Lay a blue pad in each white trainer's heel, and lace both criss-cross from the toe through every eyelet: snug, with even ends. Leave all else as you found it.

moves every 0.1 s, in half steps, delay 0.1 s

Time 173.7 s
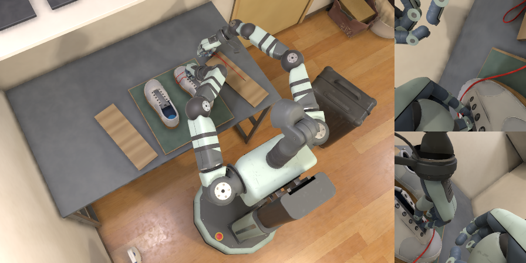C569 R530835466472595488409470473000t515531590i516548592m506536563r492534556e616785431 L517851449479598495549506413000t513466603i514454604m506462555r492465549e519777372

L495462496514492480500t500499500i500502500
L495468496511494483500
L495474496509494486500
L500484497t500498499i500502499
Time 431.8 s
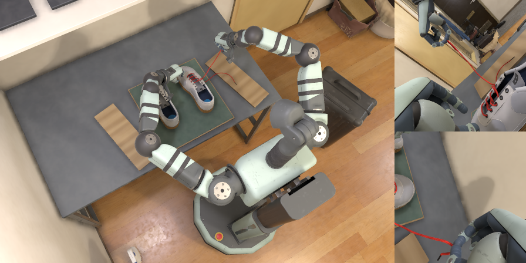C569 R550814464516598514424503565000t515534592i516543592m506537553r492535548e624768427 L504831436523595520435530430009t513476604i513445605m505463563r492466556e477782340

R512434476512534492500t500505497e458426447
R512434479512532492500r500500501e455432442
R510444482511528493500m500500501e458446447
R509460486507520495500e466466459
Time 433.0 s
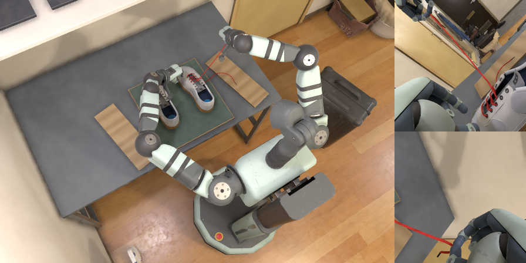C569 R553797459529594518447500585000t515534592i516543592m506537556r492535549e613747411 L504831436523595520435531430009t513476604i513445605m505463563r492466556e477782340

hold
hold
R503498497502502501500
hold
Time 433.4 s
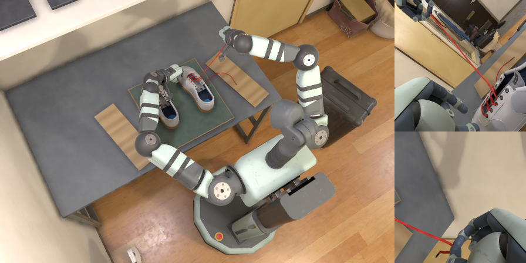C569 R553797459529594518447500585000t515534592i516543592m506537556r492535549e613747411 L504831436523595520435531430009t513476604i513445605m505463563r492466556e477782340

R503498497500500500500
hold
hold
hold
hold
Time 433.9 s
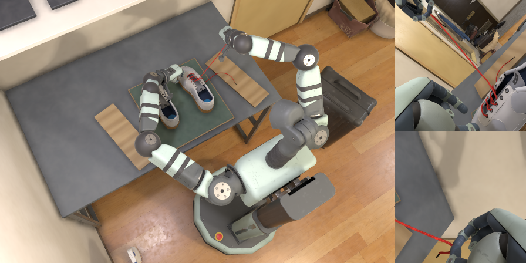C569 R553797459529594518447500585000t515534592i516543592m506537556r492535549e613747411 L504831436523595520436531430009t513476604i513445605m505463563r492466556e477782340

hold
hold
hold
hold
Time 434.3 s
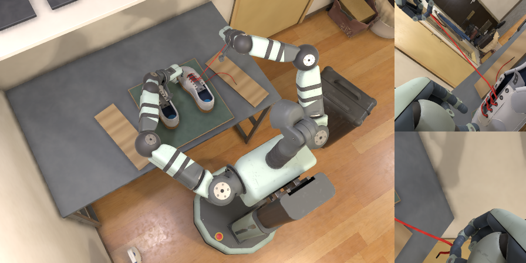C569 R553797459529594518447500585000t515534592i516543592m506537556r492535549e613747411 L504831436523595520435531430009t513476604i513445605m505463563r492466556e477782340

hold
hold
hold
R505506497499504504500
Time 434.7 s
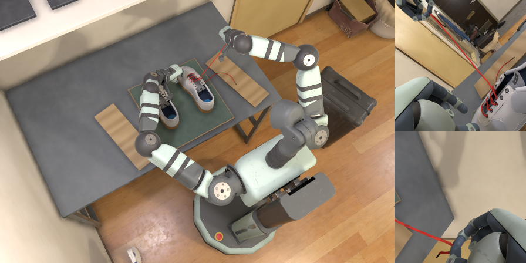C569 R553797459529594518447500585000t515534592i516543592m506537556r492535549e613747411 L504831436523595520435531430009t513476604i513445605m505463563r492466556e477782340

R511516493498510509500e507500504
R520528488497518513500e517498504
R527538483496526517500e522498505
R531546481495530522500e525496505
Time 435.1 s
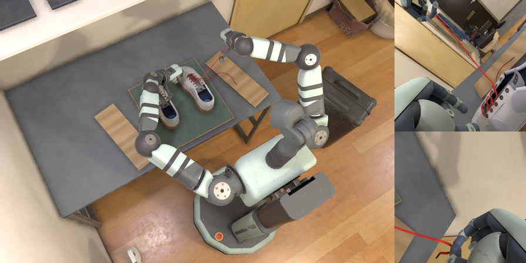C569 R554799458526595516451499587000t515534592i516543592m506537556r492535549e615746411 L504831436523595520435531430009t513476604i513445605m505463563r492466556e477782340

R531550479494532523500e526494500
R532550480494534523500e523492498
R531550479494534523500e519492495
R531554479495532525500e515492494
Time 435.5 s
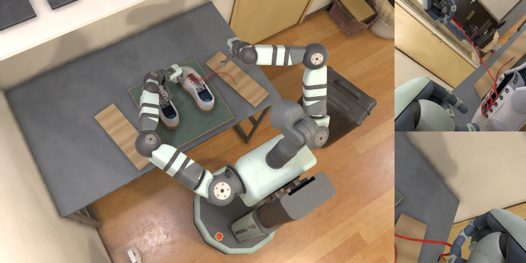C569 R560811453512599507474496597000t515534592i516543592m506537556r492535549e621745411 L504831436523595520435531430009t513476604i513445605m505463563r492466556e477782340

R530558476495532525500e511494496
R529562475497532526500e508504506
R527564473498532524500e503518518
R527574470498532524500
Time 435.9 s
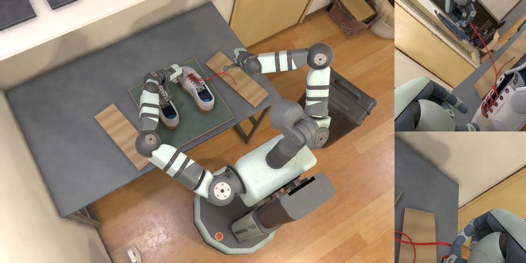C569 R565821449498600503495497600000t515534592i516543592m506537556r492535549e624744410 L504831436523595520435531430009t513476604i513445605m505463563r492466556e477782340

R523580469501532524500
R520586467505532525500e456528518
R518592463507532526500e433530509
R516596462507530526500e419542511
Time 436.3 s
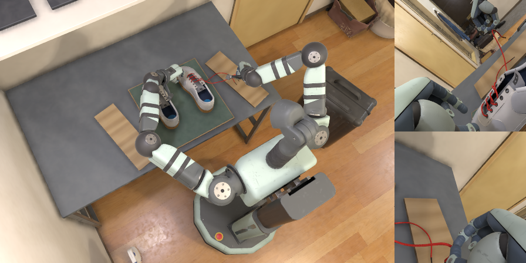C569 R569839443480598506521498598000t515534592i516543592m506537556r492535549e620749415 L504831436523595520435530430009t513476604i513445605m505463563r492466556e477782340

R514594465505528525500e405552505
R510586472505524522500e404554496
R504570483506518518500
R497550495505510512500
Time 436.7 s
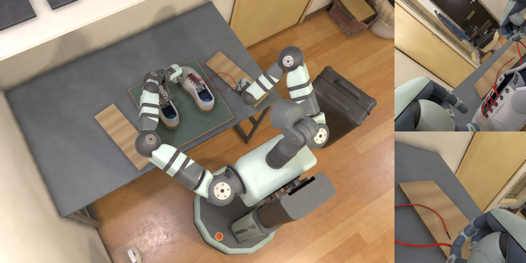C569 R571859436465593515540500592000t515534592i516543592m506537556r492535549e601758415 L504831436523595520435531430009t513476604i513445605m505463563r492466556e477782340

R493538502504504508500
R491532505
R491530505502500504500
R492526504503500505500
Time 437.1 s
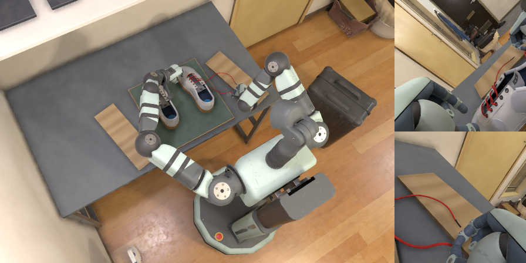C569 R570868436460590519544500590000t515534592i516543592m506537556r492535549e593767416 L504831436523595520435531430009t513476604i513445605m505463563r492466556e477782340

R493522502
R496512502500500503500
R500504500
hold
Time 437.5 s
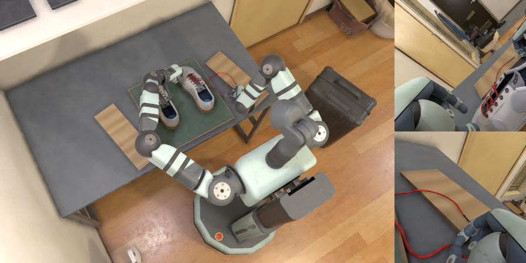C569 R568872437458589521544500590000t515534592i516543592m506537556r492535549e591772417 L504831436523595520436531430009t513476604i513445605m505463563r492466556e477782340

hold
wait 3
Rt500502498i500500499m500499502r500499502
Rt500495499i499507500m500499504r500499504
Rt500491500i498511500m500500505r500499505
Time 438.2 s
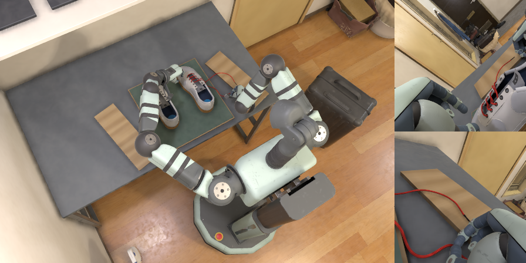C569 R568873437458588520544500590000t515534591i516543592m506537557r492535550e591772417 L504831436523595520436531430009t513476604i513445605m505463563r492466556e477782340

Rt500491500i499510500m500500505r500499504
Ri499506500
Rt500497499
hold
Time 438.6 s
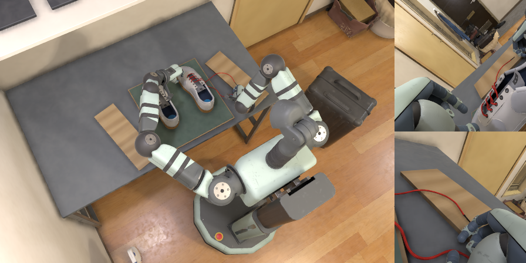C569 R568872437458588520544500590008t515525591i515554592m506536563r492534555e591772417 L504831436523595520436531430009t513476604i513445605m505463563r492466556e477782340

R501496498
R501486498
R503474500500498500500
R503466500501490498500
R503466500502482494500
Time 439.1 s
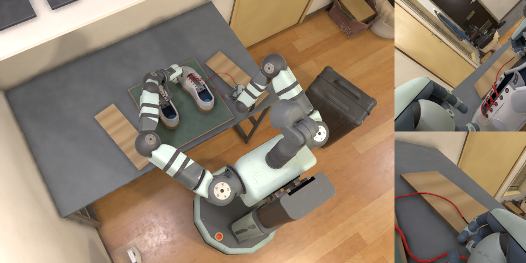C569 R568870437458588520543500590008t515524590i515554592m506536563r492534555e592770416 L504831436523595520436531430009t513476604i513445605m505463563r492466556e477782340

R502470501502472491500
R502476501502466491500
R503480503502462491500
R503484503503462490500
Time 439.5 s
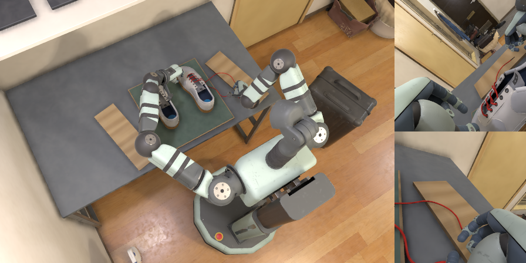C569 R568864437459590514527497596008t515524590i515554592m506536563r492534555e600763417 L504831436524595520436531430009t513476604i513445605m505463563r492466556e477782340

R502486501503462490500
R502486501502462488500e585494523
R502486501502462488500
R502488501502462488500
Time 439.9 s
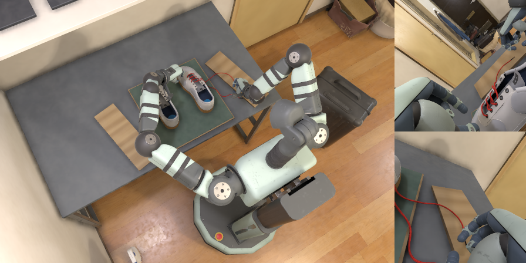C569 R568861438464593505500494600008t515524590i515554592m506536563r492534555e615759421 L504831436524595520436531430009t513476604i513445605m505463563r492466556e477782340

R500488500503462490500
R500488500502460491500
R500488500502460491500
R502490501503462490500
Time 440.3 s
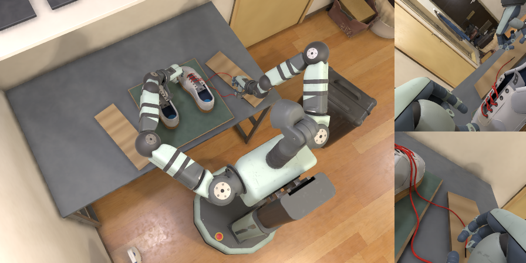C569 R568859438469595499476493597008t515524590i515554592m506536563r492534555e631759423 L504831436523595520435531430009t513476604i513445605m505463563r492466556e477782340

R500492500503462490500
R500492500505460491500
R500494500504460493500
R500494500504460493500
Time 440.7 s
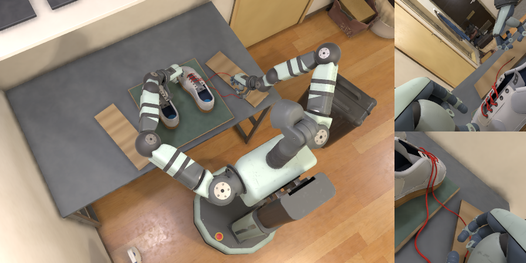C569 R568857438478597493447494584008t515524590i515554592m506536563r492534555e641760423 L504831436523595520435531430009t513476604i513445605m505463563r492466556e477782340

R500496500504462493500
R498496499504462495500
R498496499504460495500
R498498499504460495500
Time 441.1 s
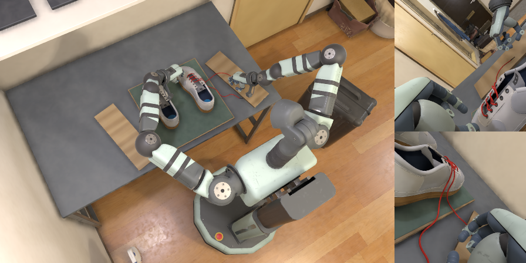C569 R568856438484598490425495566008t515524590i515554592m506536563r492534555e646762422 L504831436523595520435531430009t513476604i513445605m505463563r492466556e477782340

R498498499504462495500
R498500499505462497500e503512505
R498500499504460498500
R498502499504462498500
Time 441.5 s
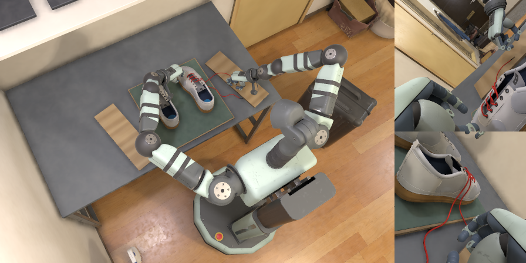C569 R568856438491599490410496543008t515524590i515554592m506536563r492534555e648763423 L504831436523595520435531430009t513476604i513445605m505463563r492466556e477782340

R498502499504462498500
R497502497504460498500
R497502497504460498500
R500504497504462498500
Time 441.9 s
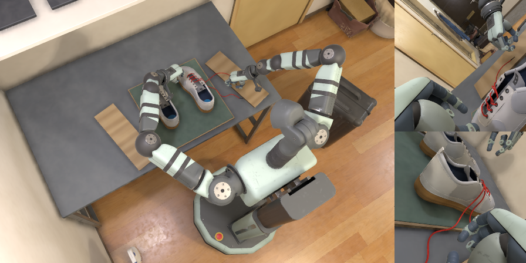C569 R567857439495599490401496516008t515524590i515554592m506536563r492534555e646764424 L504831436523595520435530430009t513476604i513445605m505463563r492466556e477782340

R498506499503462500500
R498506499503462500500
R497506497504462501500
R498506496504462501500
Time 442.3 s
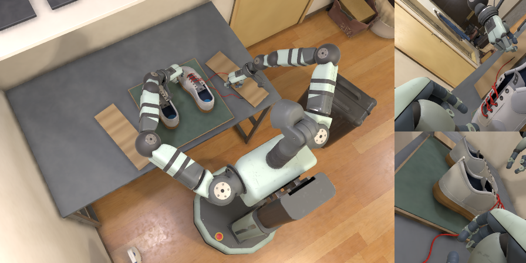C569 R567858439498600492401497487008t515524590i515554592m506536563r492534555e641765425 L504831436523595520435530430009t513476604i513445605m505463563r492466556e477782340

R498506496503460500500
R498506499503462500500
R498506499504462501500
R498506496504460501500
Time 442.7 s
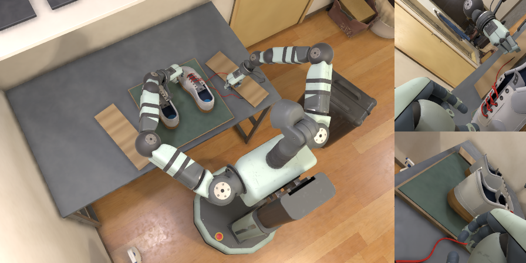C569 R567860439499600494408497460008t515524590i515554592m506536563r492534555e635766426 L504831436523595520435531430009t513476604i513445605m505463563r492466556e477782340

R497506497504460501500
R498508499503462500500
R498506499503462500500
R500506497504462501500
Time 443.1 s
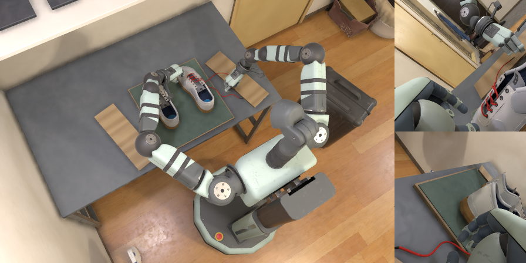C569 R566861439500600497423498436008t515524590i515554592m506536563r492534555e628767427 L504831436523595520435531430009t513476604i513445605m505463563r492466556e477782340

R497506497504462501500
R498506496503464500500
R500504497502474501500
R501502498502484501500
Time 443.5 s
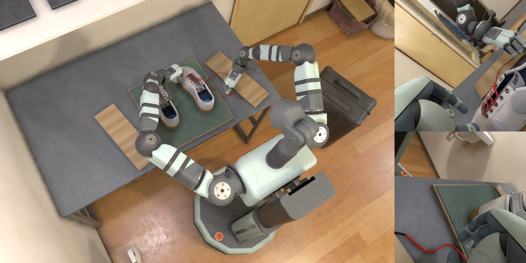C569 R565863438500600499443499418008t515524590i515554592m506536563r492534555e620768427 L504831436523595520435531430009t513476604i513445605m505463563r492466556e477782340

R501500498502492501500
hold
hold
R505508497500496500500t500501500i500499500
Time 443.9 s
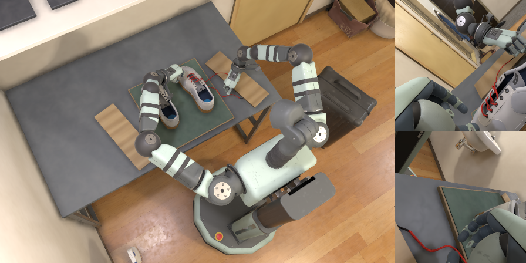C569 R565863438499600500450500414008t515524590i515554592m506536563r492534555e618769426 L504831436523595520435531430009t513476604i513445605m505463563r492466556e477782340

R511518496500490500500t500502500i500498499m500500499
R517532496500484500500t500501500i500499500
R518538494501482498500
R515538494501486498500
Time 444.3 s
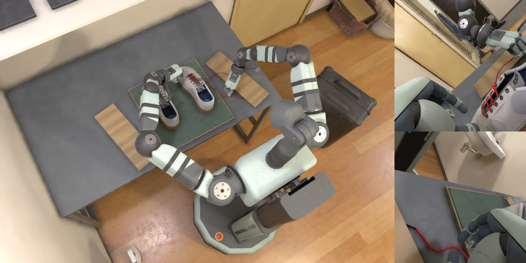C569 R567867438499600500455500411007t515525590i515553591m506536562r492534555e616771427 L504831436523595520435531430009t513476604i513445605m505463563r492466556e477782340

R509530495500490500500m500500501
R505522497
R504518498
R501510498
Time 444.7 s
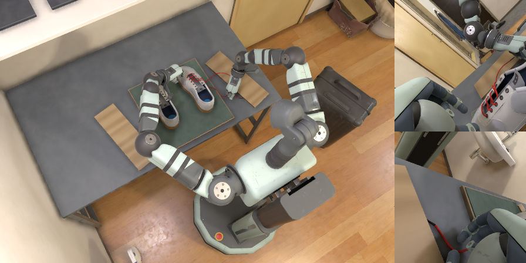C569 R569874437500600500463500407007t515525590i515553592m506536562r492534555e613775428 L504831436523595520435531430009t513476604i513445605m505463563r492466556e477782340

hold
Rt500500501
Rt500500502
Rt499501502i500498500
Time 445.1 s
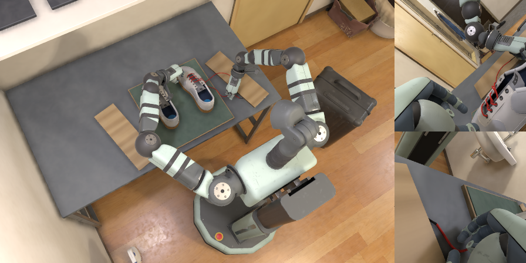C569 R569874437500600501463501407006t515526589i515553592m506536563r492534555e613775428 L504831436523595520435531430009t513476604i513445605m505463563r492466556e477782340

Rt500504501i501495500
hold
Ri501495500
R503508497i500495500
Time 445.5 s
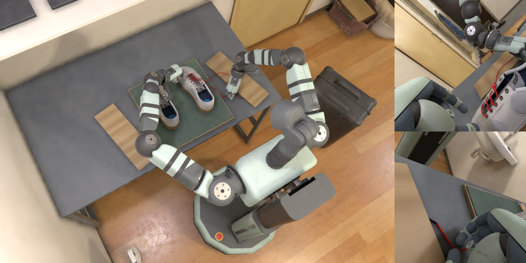C569 R569874438500600501462501407003t515527590i516549592m506536563r492534555e613775428 L504831436523595520435531430009t513476604i513445605m505463563r492466556e477782340

Rt499503500i500495500
Rt499504500i500495499
hold
Rt500504501
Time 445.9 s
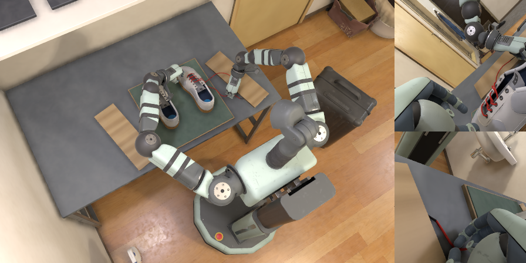C569 R569874438500600501463501407000t514529590i516543592m506536563r492534555e613775428 L504831436523595520435531430009t513476604i513445605m505463563r492466556e477782340

Rt500504500i500499500
Rt500504500
Rt500505500
Rt500505500
R501504496t501502499i501498499m500500499
R501496496t501505497i501496497m500500498r500500499
R500484497497502500500t501507496i501493496m500500497r500500497
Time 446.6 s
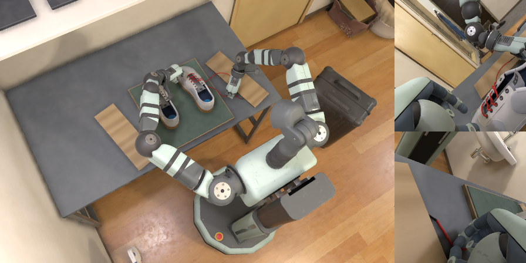C569 R569874438500600501463501407000t514532591i516543592m506536563r492534555e613775428 L504831436523595520435531430009t513476604i513445605m505463563r492466556e477782340

R497462503496510502500t501505497i500496497m500500497
R495444509496520505500t501502499i500498499m500500497
R494430513495530506500m500500497r500500498
R492424516493536505500r500501498
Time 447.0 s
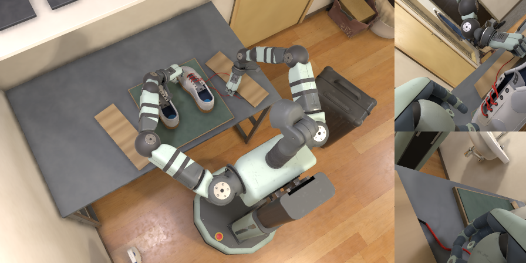C569 R568868439499600499456498410000t514533590i516542591m506536559r492534552e617772427 L504831436523595520435531430009t513476604i513445605m505463563r492466556e477782340

R489418520492540506500e562480500
R489420520492538506500t500502499i500499499e561484498
R489420520492540506500
R488422518492538506500
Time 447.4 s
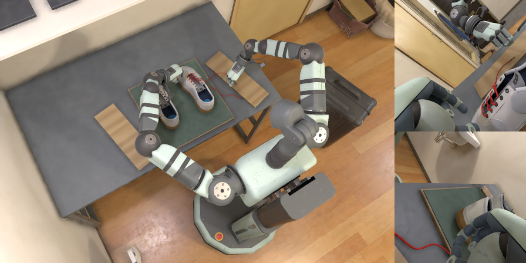C569 R566852443493600495434492425000t514533590i517542591m506536557r492535550e629766427 L504831436523595520436531430009t513476604i513445605m505463563r492466556e477782340

R485424521491538508500
R482426524491538508500
R478432526490538510500t501501499
R473434527488536511500
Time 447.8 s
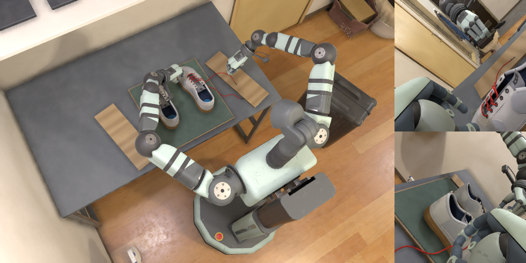C569 R563836447486599491417484447000t514533590i517542591m506536557r492535550e639763425 L504831436523595520435531430009t513476604i513445605m505463563r492466556e477782340

R470438530488536511500
R468440533487534513500
R462444533486534514500
R461446535486534514500
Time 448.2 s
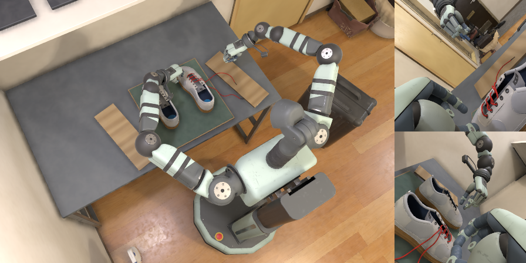C569 R556823454476596487408473471000t514533590i517542591m506536557r492535550e643764424 L504831436523595520435531430009t513476604i513445605m505463563r492466556e477782340

R459446537484534516500
R459448537484534516500
R458450535484534516500t500502499
R459450534486534514500
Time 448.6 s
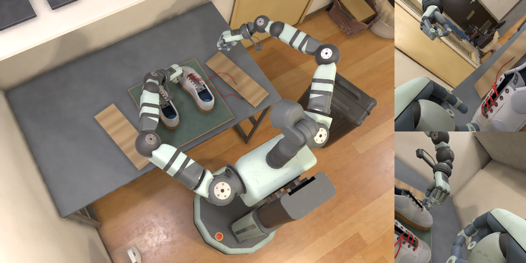C569 R548812462462591484408462498000t514533590i517542591m506536557r492535550e643766426 L504831436523595520435530430009t513476604i513445605m505463563r492466556e477782340

R459452534486534514500
R461456535487534513500
R467476530489536507500
R475498524492536501500
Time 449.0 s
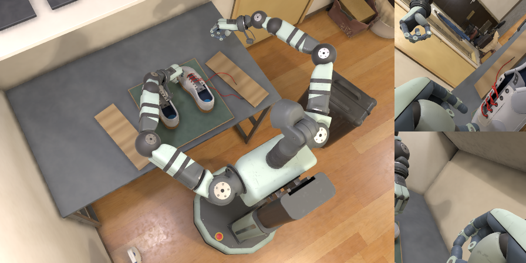C569 R540803469451586485413455521000t514533590i517542591m506536557r492535550e639767426 L504831436523595520435530430009t513476604i513445605m505463563r492466556e477782340

R490532512496534489500
R503562503499532479500e486494499
R512582495502528473500i500498499
R513588487501526470500
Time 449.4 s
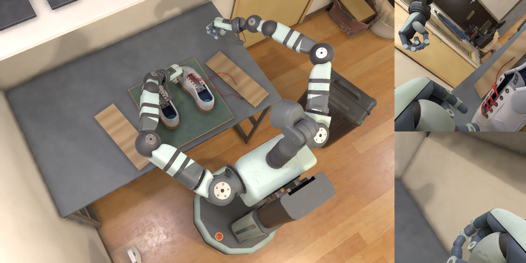C569 R536808474453588494421461547000t514533590i517542591m506536557r492535550e637765426 L504831436523595520435531430009t513476604i513445605m505463563r492466556e477782340

R507584472502524473500
R501574454503522477500
R496560439505518481500
R489544434503516487500
